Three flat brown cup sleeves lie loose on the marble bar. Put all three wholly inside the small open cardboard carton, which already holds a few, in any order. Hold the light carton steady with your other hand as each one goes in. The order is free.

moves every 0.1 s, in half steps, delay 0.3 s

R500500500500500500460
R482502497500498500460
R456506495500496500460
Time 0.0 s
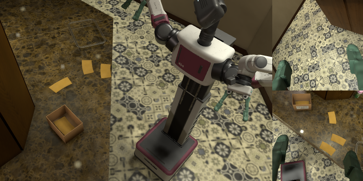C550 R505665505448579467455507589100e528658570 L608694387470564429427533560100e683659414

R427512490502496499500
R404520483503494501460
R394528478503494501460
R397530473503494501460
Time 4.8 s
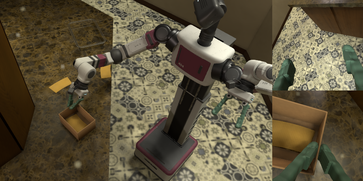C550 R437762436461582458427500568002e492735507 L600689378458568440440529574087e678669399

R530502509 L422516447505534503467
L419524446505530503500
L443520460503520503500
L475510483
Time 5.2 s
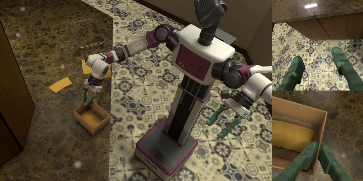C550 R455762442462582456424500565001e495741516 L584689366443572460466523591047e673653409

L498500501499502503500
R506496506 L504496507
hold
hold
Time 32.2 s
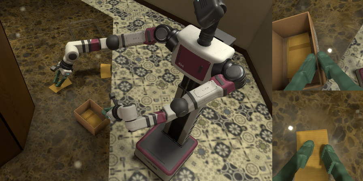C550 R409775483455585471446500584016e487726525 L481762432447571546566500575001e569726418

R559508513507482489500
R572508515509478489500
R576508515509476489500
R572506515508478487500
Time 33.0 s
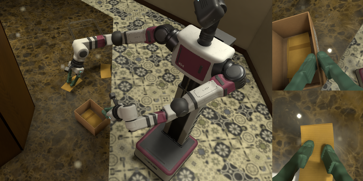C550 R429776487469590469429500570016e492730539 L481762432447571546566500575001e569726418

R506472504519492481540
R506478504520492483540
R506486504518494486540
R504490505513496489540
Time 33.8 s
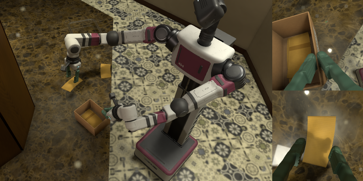C550 R431767489490599487423500564049e486722529 L481762432447571546566500575001e569726418

hold
R500500500
hold
R500500500
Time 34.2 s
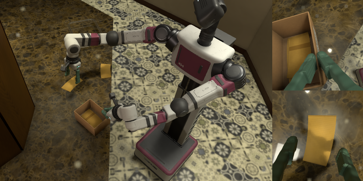C550 R431766489490599488423500564076e486721528 L481762432447571546566500575001e569726418

hold
R500504500500498500500
R497524499505490496500
R496544499510482492500
R496544499509484495500
R497536499504492499479
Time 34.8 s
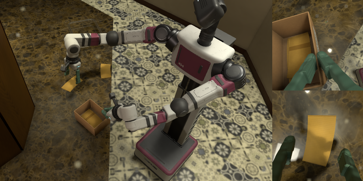C550 R431767489490599488422500563079e486721528 L481762432447571546566500575001e569726418

R500524500
R501512502
R501504502
hold
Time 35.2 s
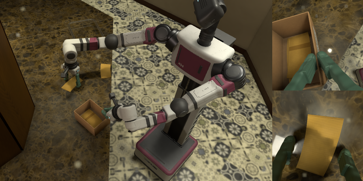C550 R430775489495600492417500555079e485722521 L481762432447571546566500575001e569726418

hold
hold
hold
hold
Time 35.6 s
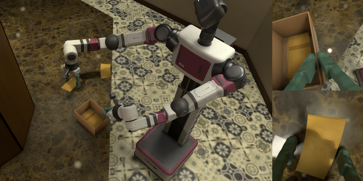C550 R430777489495600492416500555070e486723521 L481762432447571546566500575001e569726418

R500506500502500499495
hold
hold
R500492500
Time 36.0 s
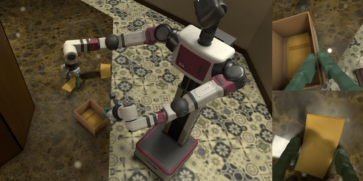C550 R430777489495600492416500555062e486723521 L481762432447571546566500575001e569726418

R500478500500500500500
R504456492498494501500
R510440484497488503500
R520442470495478504500
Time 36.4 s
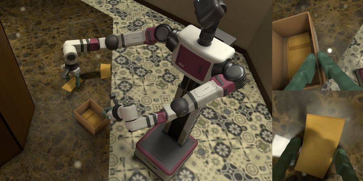C550 R430776489495600493416500555061e485722521 L481762432447571546566500575001e569726418

R526448456493470504500
R526452452491466505500
R526456450491466505500
R526458450490466503500
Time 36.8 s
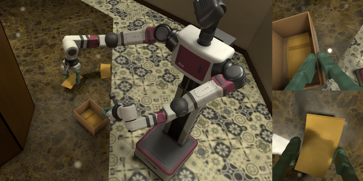C550 R432765486494599490411499546061e485720523 L481762432447571546566500575001e569726418

R526460450490464503500
R528464449490464503500
R531470446490466501500
R533476445490466501500
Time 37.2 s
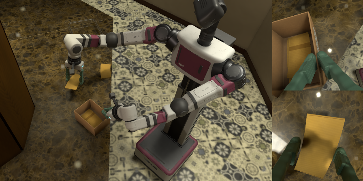C550 R438755475493598482403497522061e485720522 L481762432447571546566500575001e569726418

R532482443490466501500
R531490441489466499500
R533494441489466499500
R535500440489466499500
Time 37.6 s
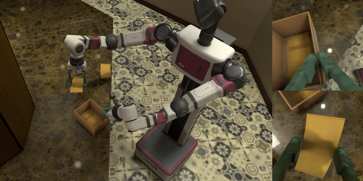C550 R444749463497596474400496495061e484719517 L481762432447571546566500575001e569726418

R535504438489466499500
R537506438489466497500
R537508438489466497500
R537508438489466497500
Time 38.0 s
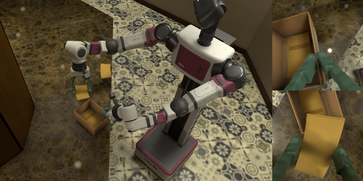C550 R451747451504594467404495473061e485720508 L481762432447571546566500575001e569726418

R535506440491466497500
R530506448492472496500
R523504461493478498500
R514502479496488499500
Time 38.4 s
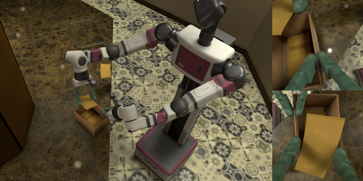C550 R460749436517591462416493446061e487721498 L481762432447571546566500575001e569726418

hold
hold
hold
hold
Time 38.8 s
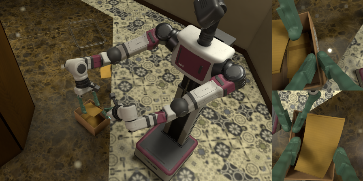C550 R465750427525589462426492433061e489719491 L481762432447571546566500575001e569726418

hold
R500512500
R500526500
R500538500
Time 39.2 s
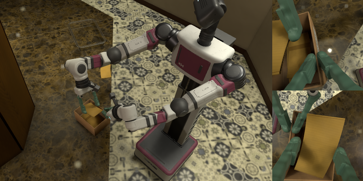C550 R465750427525589461426492433061e489719491 L481762432447571546566500575001e569726418

R501546502
R501548502
R502546499
R502540499
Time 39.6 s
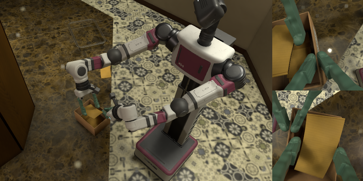C550 R465754427525589461426492433061e490722491 L481762432447571546566500575001e569726418

R500530500500500500510
R500516500502500499507
hold
hold
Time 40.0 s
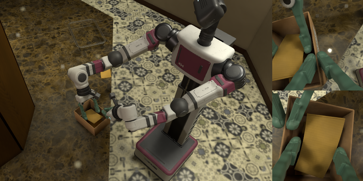C550 R465765427526589461426492433061e491726491 L481762432447571546566500575001e569726418

hold
hold
hold
hold
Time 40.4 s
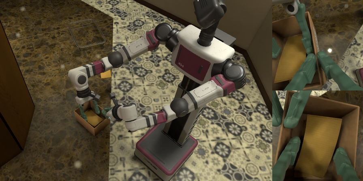C550 R465767427526589462426493433066e492726491 L481762432447571546566500575001e569726418

R500478500
R501452502
R500430506500502500500
R501424516501504502500
R500450552507510502500
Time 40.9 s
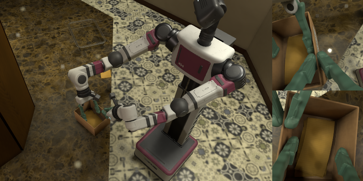C550 R465766427526589462426493433068e491725491 L481762432447571546566500575001e569726418

R500486590512518505512
R501504607514520504500
R503510613516522503500
R506516609518522503500
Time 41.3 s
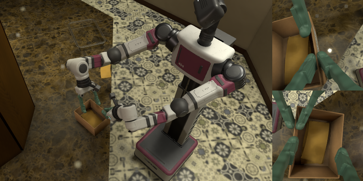C550 R465752432523590463424493436068e489723496 L481762432447571546566500575001e569726418

R512520608517520501500
R516524606516520499500
R517528606517522501500
R519530605516522499500
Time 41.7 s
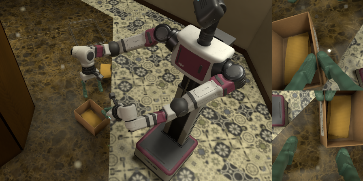C550 R465754456513595470414496449075e488728516 L481762432447571546566500575001e569726418

R523532604516522499500
R523532602516522499500
R523532602516520497500
R523532602516520497500
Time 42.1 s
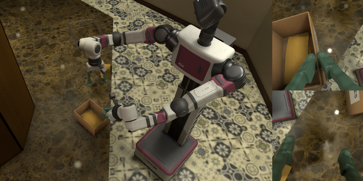C550 R469759479509598480407501463080e491727539 L481762432447571546566500575001e569726418

R521530598514520498500
R519524584511518496500
R515518565510514497500
R509510533506508498500
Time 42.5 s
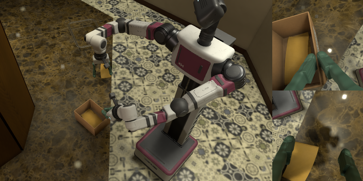C550 R473767502507599491402505479080e498717559 L481762432447571546566500575001e569726418

R503502510
R500500500502500499500
hold
hold
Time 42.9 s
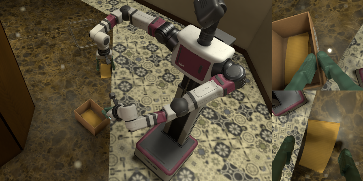C550 R477771516508600496401507490080e503705568 L481762432447571546566500575001e569726418

hold
hold
hold
hold
hold
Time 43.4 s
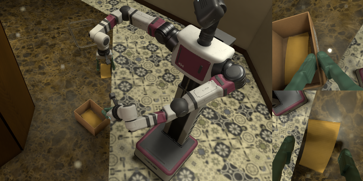C550 R477771516508600497401508490080e502706568 L481762432447571546566500575001e569726418

R499512511494500506500
R499524517489500512500
R500524513491500511500
R501522504496498506479
R500518500
R497512499
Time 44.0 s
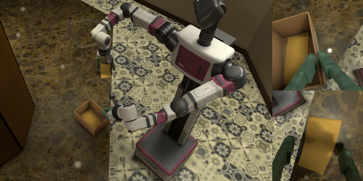C550 R476774518504600493401503490080e504700570 L481762432447571546566500575001e569726418

hold
hold
hold
hold
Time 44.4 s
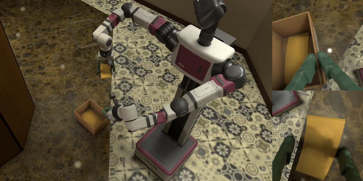C550 R476777518501600491401500489079e505703571 L481762432447571546566500575001e569726418

R504504501499500498494
hold
hold
hold
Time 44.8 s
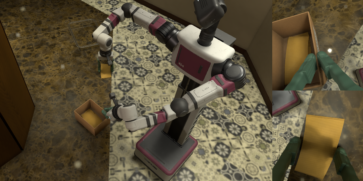C550 R476777518501600491401500489062e505703571 L481762432447571546566500575001e569726418

R502492499
R499480496
R491472486500498500500
R485470473498494501500
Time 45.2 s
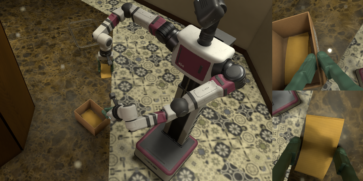C550 R476777518501600491401500489061e505703571 L481762432447571546566500575001e569726418

R481472462498492501500
R476476453496490499500
R471474442496486499500
R470468432496484499500
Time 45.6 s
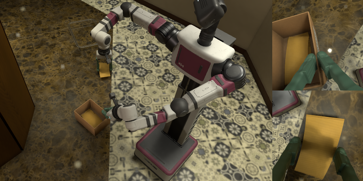C550 R474771514502600490401500486061e504700569 L481762432447571546566500575001e569726418

R472462421492482501500
R475458411490480501500
R482456407487480500500
R488456403483480499500
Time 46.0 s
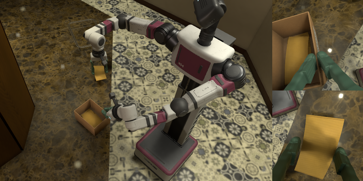C550 R468764501504599487403501476061e498715560 L481762432447571546566500575001e569726418

R491456400483480499500
R493460399483480499500
R496468398482480497500
R500476395484480497500
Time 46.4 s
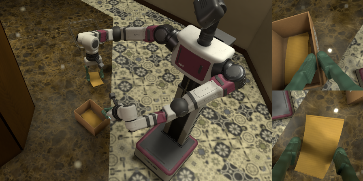C550 R464756483507597479407499463061e490723542 L481762432447571546566500575001e569726418

R501486392485482499500
R503496394487482498500
R504504396488482495500
R505508398488482495500
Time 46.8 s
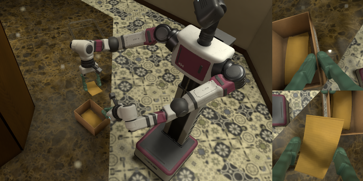C550 R463749460514594469414496449061e486725520 L481762432447571546566500575001e569726418

R505508412489486497500
R504506434491490499500
R501504464
R499502490498500501500
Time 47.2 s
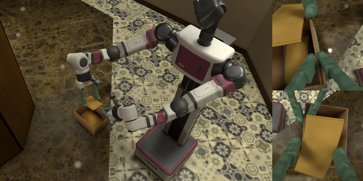C550 R465749437523590463423494437061e488723499 L481762432447571546566500575001e569726418

hold
hold
hold
hold
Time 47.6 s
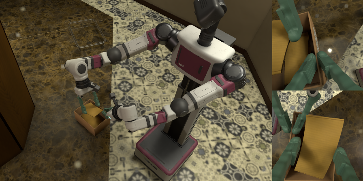C550 R465750427526589461426492433061e489720491 L481762432447571546566500575001e569726418

R498500501
R498500501
hold
hold
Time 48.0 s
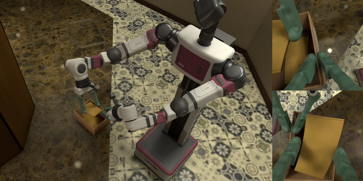C550 R465750427526588461426492434061e489720491 L481762432447571546566500575001e569726418

R501510497
R501524497
R502536499
R501544502
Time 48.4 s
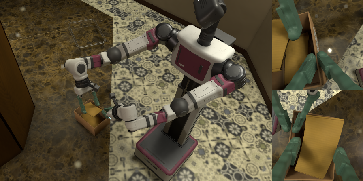C550 R465750427526588461426492434061e489719491 L481762432447571546566500575001e569726418

R501548502
R502546499
R502538499
R500528500501500502510
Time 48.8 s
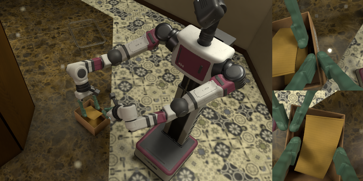C550 R465757427526588461426492434061e490723491 L481762432447571546566500575001e569726418

R500516500501500502507
R500504500500500500500
hold
hold
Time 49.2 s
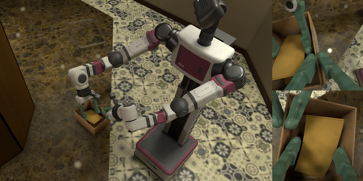C550 R465766427525589461426492433061e491726491 L481762432447571546566500575001e569726418

hold
R502500499
hold
hold
